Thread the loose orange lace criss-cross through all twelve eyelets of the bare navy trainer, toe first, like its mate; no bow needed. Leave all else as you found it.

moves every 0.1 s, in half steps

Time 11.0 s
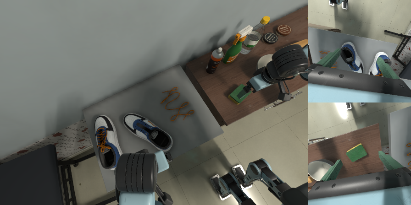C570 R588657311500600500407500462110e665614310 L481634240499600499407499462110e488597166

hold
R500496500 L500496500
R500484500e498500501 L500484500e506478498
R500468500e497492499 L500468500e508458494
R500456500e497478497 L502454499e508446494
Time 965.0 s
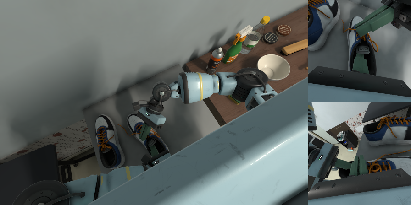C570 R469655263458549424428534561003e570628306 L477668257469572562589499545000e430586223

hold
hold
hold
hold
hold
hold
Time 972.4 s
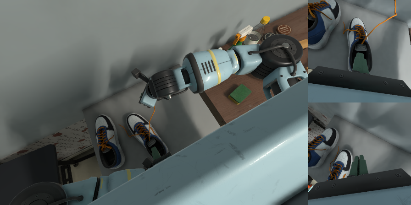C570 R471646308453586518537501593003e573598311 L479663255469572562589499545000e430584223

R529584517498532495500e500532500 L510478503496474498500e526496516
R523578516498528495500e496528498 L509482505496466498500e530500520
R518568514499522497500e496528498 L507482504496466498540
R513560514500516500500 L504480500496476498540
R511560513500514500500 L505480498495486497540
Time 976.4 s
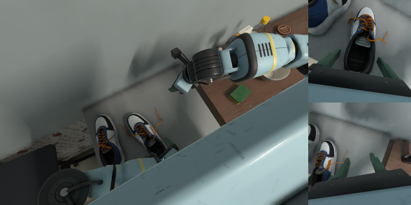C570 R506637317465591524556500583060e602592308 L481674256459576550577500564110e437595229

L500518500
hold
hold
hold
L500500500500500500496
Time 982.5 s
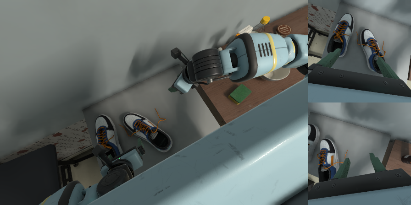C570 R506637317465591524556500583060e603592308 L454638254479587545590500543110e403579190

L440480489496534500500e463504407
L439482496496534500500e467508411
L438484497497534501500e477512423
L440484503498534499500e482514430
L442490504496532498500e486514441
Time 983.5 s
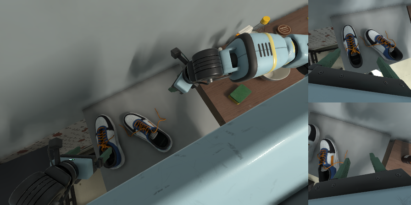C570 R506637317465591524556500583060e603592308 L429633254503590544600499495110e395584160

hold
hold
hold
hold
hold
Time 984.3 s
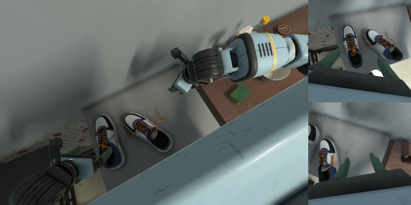C570 R506637317465591524556500583060e603592308 L430633254503590544600499495110e395584160

done
